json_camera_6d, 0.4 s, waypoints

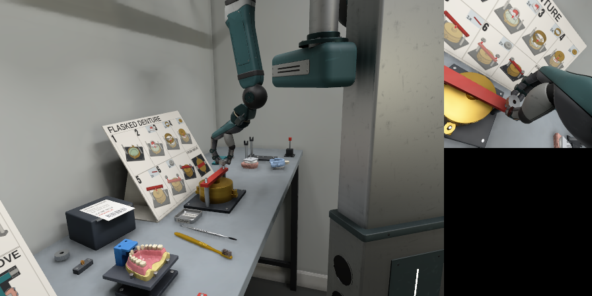R 5 40 968, 4 97 22, -84 -8 53, 23, tips 16 28 124, 24 66 126, 6 65 125. Base. Camera 364, -4 -98 -22
{"arm": {"position": [0.005, 0.040, 0.968], "rotation": [-0.533, 0.207, -0.820, -0.845, -0.080, 0.529], "gripper": 0.023, "thumb": [0.016, 0.028, 0.124], "index": [0.024, 0.066, 0.126], "middle": [0.006, 0.065, 0.125]}, "base": [0.000, 0.000, 0.000]}

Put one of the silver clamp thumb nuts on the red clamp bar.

{"arm": {"position": [0.005, 0.049, 0.970], "rotation": [-0.534, 0.209, -0.819, -0.844, -0.080, 0.530], "gripper": 0.007, "thumb": [0.017, 0.041, 0.121], "index": [0.022, 0.058, 0.123], "middle": [0.006, 0.060, 0.124]}, "base": [0.000, 0.000, 0.000]}
